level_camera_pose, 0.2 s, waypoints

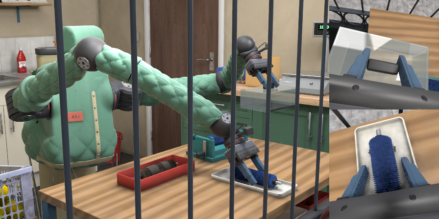R 289 497 1373, 49 73 -47, -69 0 -72, 63. L 425 270 1834, 44 72 -54, -78 0 -63, 52. Base. Camera 522, 0 20 98, 100 1 0
R572624593549573453431500428063 L606567708544572446422500437052 B500500500

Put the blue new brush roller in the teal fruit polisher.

R572624593549573453431500428023 L606567708544572446422500437042
